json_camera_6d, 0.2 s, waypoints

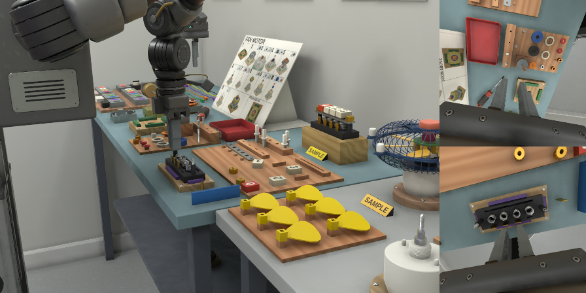R -105 -7 1227, 3 96 28, 37 25 -90, 17. L -89 -248 1563, 3 96 28, -95 11 -28, 21. Base. Camera 1274, -3 -96 -28
{"right": {"position": [-0.105, -0.007, 1.227], "rotation": [0.930, -0.132, 0.343, 0.366, 0.249, -0.897], "gripper": 0.017}, "left": {"position": [-0.089, -0.248, 1.563], "rotation": [0.298, 0.262, -0.918, -0.954, 0.115, -0.277], "gripper": 0.021}, "base": [0.000, 0.000, 0.000]}

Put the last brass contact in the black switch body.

{"right": {"position": [-0.081, -0.009, 1.184], "rotation": [0.930, -0.131, 0.343, 0.366, 0.249, -0.897], "gripper": 0.022}, "left": {"position": [-0.088, -0.248, 1.563], "rotation": [0.298, 0.263, -0.918, -0.954, 0.114, -0.277], "gripper": 0.021}, "base": [0.000, 0.000, 0.000]}
